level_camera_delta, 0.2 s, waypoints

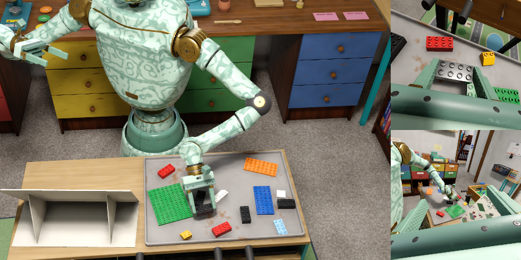R -450 1015 1326, 91 11 -40, -33 -40 -86, 110. L 60 1429 1026, 22 65 -73, -96 1 -28, 62. Base. Camera 1490, 2 71 70, 100 -2 0

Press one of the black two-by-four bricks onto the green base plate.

R500500500500500500500 L453494502500499500490 B500500500
